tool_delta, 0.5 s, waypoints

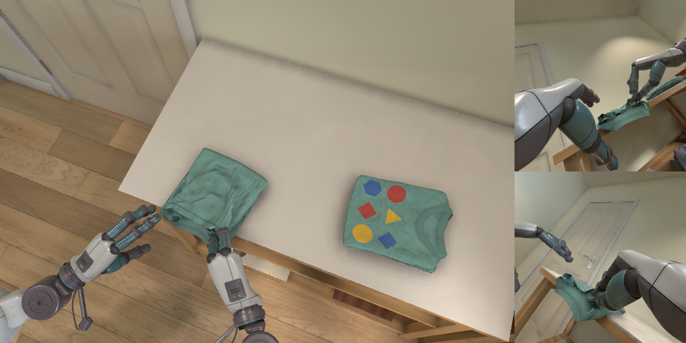R -142 928 238, -24 56 79, -16 -83 53, 0, tips 20 50 153, 30 59 154, 5 61 155. L -310 953 261, 70 46 55, -35 89 -30, 119, tips 22 12 152, 30 -130 154, 6 -130 155. Base. Camera 1743, -5 92 40, 100 6 0

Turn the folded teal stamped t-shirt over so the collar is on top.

R501505498500500500556t502468500i500534501m501536499 L500500500500500500470t500484501i500516501m500519500 B500500500
